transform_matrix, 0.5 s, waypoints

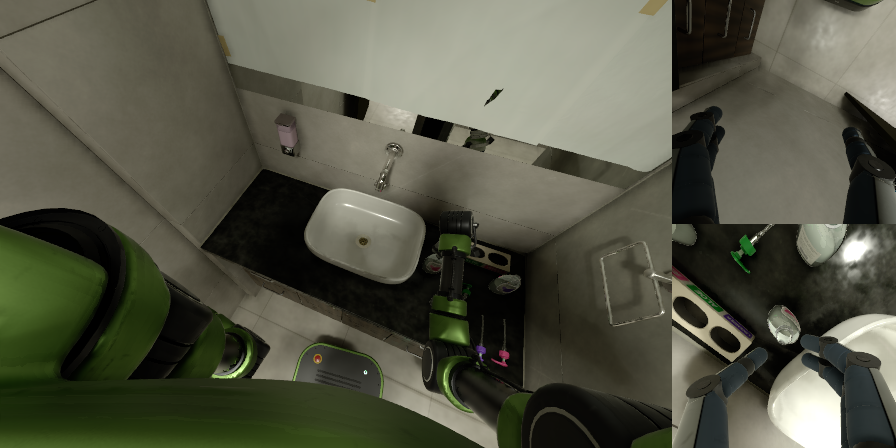R 556 -264 175, 0 0 -100, -67 75 0, 37, tips 0 -27 145, 12 26 146, -12 27 147. L 134 593 122, 7 19 -98, -98 -19 -10, 126, tips 0 75 145, 12 -74 147, -12 -74 146. Base. Camera 100 17 955, 51 13 -85, 24 -97 0
right matrix: -0.745 -0.667 0.000 0.556 -0.667 0.745 0.002 -0.264 -0.002 0.001 -1.000 0.175; gripper: 0.037; thumb: 0.000 -0.027 0.145; index: 0.012 0.026 0.146; middle: -0.012 0.027 0.147
left matrix: 0.210 -0.975 0.067 0.134 -0.962 -0.194 0.190 0.593 -0.173 -0.104 -0.979 0.122; gripper: 0.126; thumb: 0.000 0.075 0.145; index: 0.012 -0.074 0.147; middle: -0.012 -0.074 0.146
base: 0.000 0.000 0.000

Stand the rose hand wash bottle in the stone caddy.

right matrix: -0.749 -0.662 -0.001 0.555 -0.662 0.749 0.004 -0.266 -0.002 0.004 -1.000 0.139; gripper: 0.032; thumb: 0.000 -0.023 0.145; index: 0.012 0.023 0.146; middle: -0.012 0.023 0.147
left matrix: 0.210 -0.976 0.066 0.134 -0.962 -0.194 0.190 0.593 -0.173 -0.103 -0.980 0.122; middle: -0.012 -0.075 0.146
